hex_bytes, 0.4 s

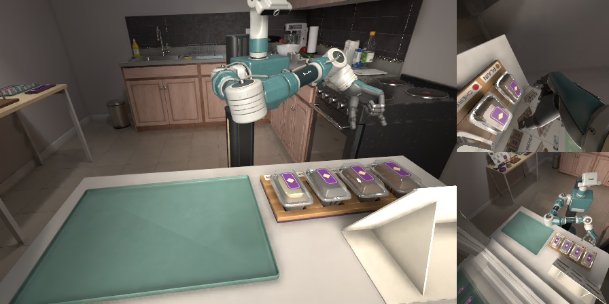R 430 297 688, 9 83 -55, 99 -1 15, 62, tips 15 -6 124, 15 99 126, 6 43 74, -10 41 66, -22 39 59. Base. Camera 516, -2 49 87, 100 4 0

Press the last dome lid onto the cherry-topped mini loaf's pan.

84679E7D38008008005BA800800800800800800800800800800800800800800800800800800
